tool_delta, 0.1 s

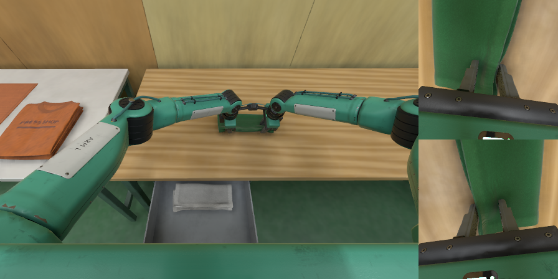R 257 665 588, -10 97 24, 0 -24 97, 34. L 98 666 589, 10 97 23, 1 23 -97, 32. Base. Head 0 52. Camera 1485, 0 79 61, 100 0 0

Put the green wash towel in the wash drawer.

R500505502490500499490 L499496502510500501490 B500500500 E500500
